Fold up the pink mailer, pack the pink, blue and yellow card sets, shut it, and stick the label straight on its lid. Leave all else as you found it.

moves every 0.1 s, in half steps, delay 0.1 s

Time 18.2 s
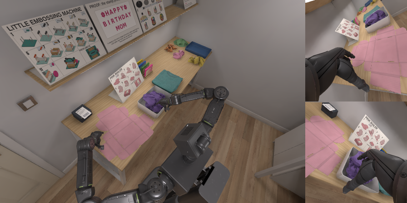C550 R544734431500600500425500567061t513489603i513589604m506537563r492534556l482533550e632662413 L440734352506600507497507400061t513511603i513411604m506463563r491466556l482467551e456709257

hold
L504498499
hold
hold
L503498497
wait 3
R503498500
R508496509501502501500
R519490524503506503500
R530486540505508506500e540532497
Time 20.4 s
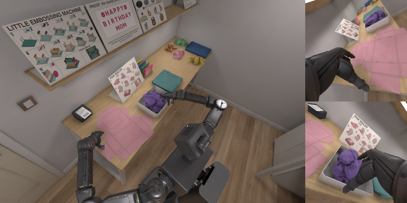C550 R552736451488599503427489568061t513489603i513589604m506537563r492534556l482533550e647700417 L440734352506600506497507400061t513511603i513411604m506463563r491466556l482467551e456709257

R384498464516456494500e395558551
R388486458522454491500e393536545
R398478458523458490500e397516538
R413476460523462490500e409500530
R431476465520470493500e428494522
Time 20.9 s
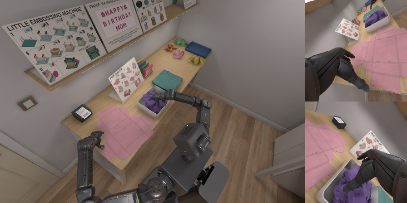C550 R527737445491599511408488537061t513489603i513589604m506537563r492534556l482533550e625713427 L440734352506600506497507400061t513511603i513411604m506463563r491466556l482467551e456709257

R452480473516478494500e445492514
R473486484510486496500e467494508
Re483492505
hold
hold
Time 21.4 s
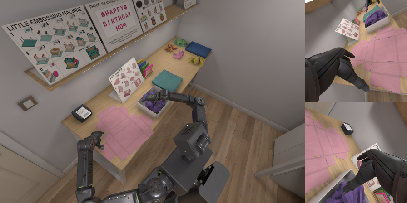C550 R516733440494598520403490521061t513489603i513589604m506537563r492534556l482533550e614711430 L440734352506600506497507400061t513511603i513411604m506463563r491466556l482467551e456709257

hold
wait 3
R503498497
R504498496
hold
hold
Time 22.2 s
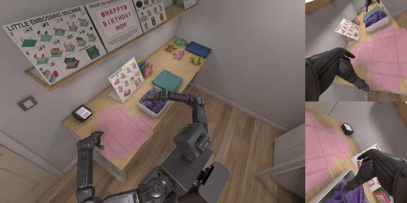C550 R516733440494598520403489521061t513489603i513589604m506537563r492534556l482533550e615710430 L440734352506600506497507400061t513511603i513411604m506463563r491466556l482467551e456709257

hold
R474532501t500501500i500499500 L496532528t500499500i500501500
R447566507500502500500t500506501i500494501 L490566560500502500500t500494501i500506501
R427594512t500509499i499489497 L484592584t500491499i500511497
R421600514t500512494i500485489 L482600591t500488494i500515489e494536586
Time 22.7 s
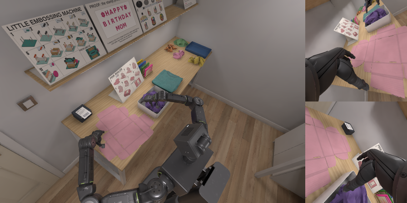C550 R513738440494598520403490521057t513492604i513586604m506537563r492534556l482533550e611713431 L440738356506600506497507400057t513508604i513414604m506463563r491466556l482467551e455711261

R426602510501502501500t500513488i500487487 L485600588501502501500t500487488i500513487
R432600508t500511488i500494492 L487602579t500489488i500506492
R443608508t500504493i500497496 L488608564t500496493i500503496
R456616510501502501500t500502498i500501500 L487616549t500498498i500499500
R470626511t500503501i501496499m500500499r500500499 L487624533t500497501i500504499m500500499r500500499l501500499
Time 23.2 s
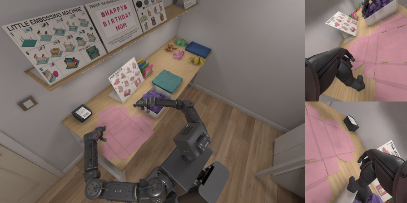C550 R496763443494598520403490522031t513509591i513568592m506537563r492534556l482533550e597723429 L435763375507600506495506400031t513491591i513432592m506463563r491466556l482467551e455720279

R480622510t500501499i500499500r500500499 L486622520t500499499i500501500
R490586507t500502500i500496499 L492588509t500498500i500504499
R499544501t500500499i500501500r500500501 L497546503t500500499i500499500
Rm500500501 Lt500500499m500500501
hold
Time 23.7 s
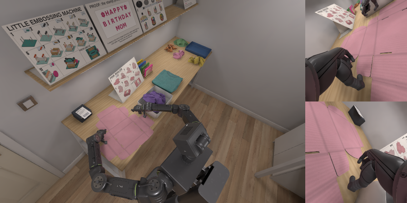C550 R492782445494598520403490523028t513511591i513566591m506537562r492534555l482533550e592732425 L433782379507600506495507400028t513489591i513434591m506463562r491466555l482467550e459730287

hold
R500500500
hold
R497512500 L499512499
R493534501 L494536500
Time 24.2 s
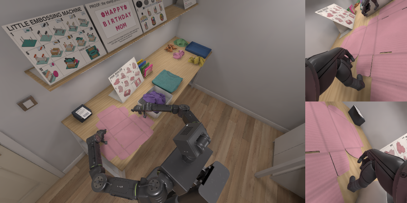C550 R492782445494598520403489523028t513511591i513567592m506537563r492534556l482533550e592733425 L433782379506600507495507400028t513489590i513433592m506463563r491466555l482467550e459730287

R490550501 L493550501500502500500
R493550501 L494550500
R497536500 L497534500
L501518499
R503508497t499500500
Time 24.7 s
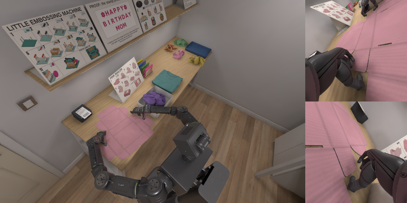C550 R490791446494598520403489523028t513511591i513567592m506537563r492534556l482533550e589736423 L432791380506600506494507400028t513489590i513433592m506463563r491466555l482467550e462734291

Rt501499500
hold
hold
R505504488 L513504496e496496490
R507500475t502498500 L525502491
R512500460500498500500e515502502 L530500476500502500500t501502501
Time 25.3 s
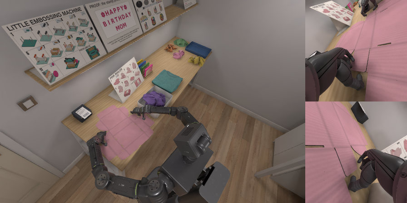C550 R491791445494598520403489523027t511512590i513567592m506537563r492534556l482533550e589737423 L432791379506600506494507400028t512488590i513433591m506463563r491466555l482467550e462734291

R514500450499496501500t503497500e517502501 L528500459500504500500t502502501
R513500437494486503500 L525500438500506500500i500499500
R513500427490476501500t503498500 L524502425500508500500
R508502423484466501500 L523502418500508500500i499500500
R506502422483460499500 L523502418t500502500i500501500
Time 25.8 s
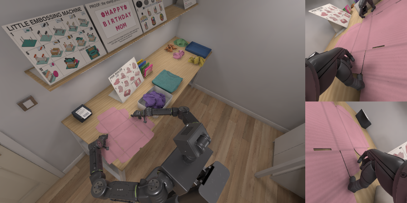C550 R493791435492598517402490516029t513510591i513567592m506537563r492534556l482533550e593737423 L437791371505600506491507401029t513489591i513432591m506463563r491466555l482467550e460733279

R503502425483458499500 L523502418501504499500
R500502428483456499500 L523502418
R498502429485456498500 L523502418t501502500
R497502430486454496500t503500500 L524504419500500500500
R498502432488454495500 L524504419
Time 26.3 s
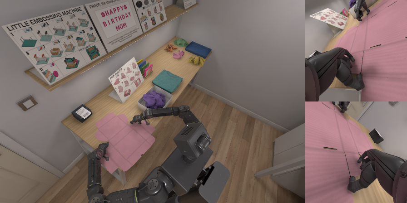C550 R493791419490599503401491487029t513510591i513567592m506537563r492534556l482533550e593734424 L442791354505600507489507401028t513489591i513433591m506463563r491466555l482467550e461731261

R497502433489454497500t502500500 L526504421500498500500
R495502440492458497500 L525504426
R494502449495464497500 L522502437501498499500i500499500
R496502466496476498500 L515502460
R500502482
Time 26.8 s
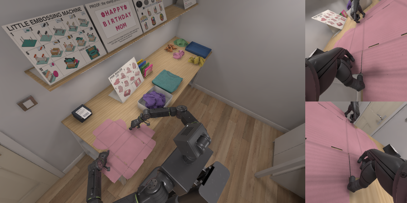C550 R492791406494600494410492457029t513511591i513567592m506537563r492534556l482533550e587735423 L446791338504600507490508401030t513490591i513433591m506463563r491466555l482467550e464726246

L505500493t500499500i500499501
Lt500499499
hold
R501500499 L501500499
R497494505500498500500 L492492500
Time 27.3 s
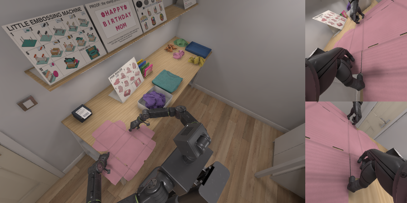C550 R491791404495600493412492452029t513510591i513567592m506537563r492534556l482533550e586735423 L447791335505600508490508401029t513489590i513432591m506463563r491466555l482467550e465725244

R492482515 L480480502499502501500
R486462520500494500500t500501500 L474458504499506501500
R487448522500490500500t499501500 L476444506500510500500e488482511
R491456514 L484454506
R495474507t499500500
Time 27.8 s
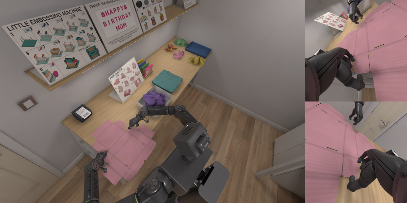C550 R489785407496600493414493449028t514511591i513567592m506537563r492534556l482533550e583733423 L442784336505600507486508401029t513489590i513432592m506463563r491466555l482467550e464724245

L500492500
hold
hold
B499500501
R504500499 B491501507
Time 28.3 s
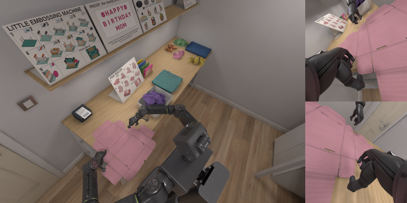C550 R488783408496600493415493448028t513511591i513567592m506537563r492534556l482533550e582732424 L442783336505600507485508401029t513489590i513432592m506463563r491466555l482467550e463723245

B476503519
R508496493501500502500 B461505531
R509490489 B452506538
L507494492501500502500 B451506538
B459505532
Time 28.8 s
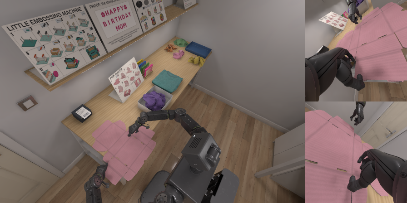C550 R491782385496600493421492440028t513511591i513567592m506537563r492534556l482533550e583732413 L452782309504600508495508400029t513489590i513432592m506463563r491466555l482467550e479722224

B473503521
hold
hold
R496504505
hold
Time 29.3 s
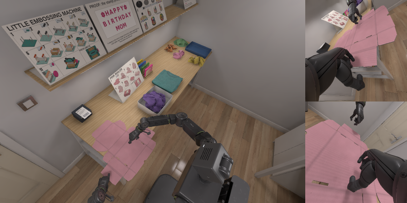C550 R493783374496600492424492436028t513511591i513567592m506537563r492534556l482533550e584732403 L457783297504600508500508400029t513489590i513432592m506463563r491466555l482467550e492723210

hold
hold
hold
hold
hold
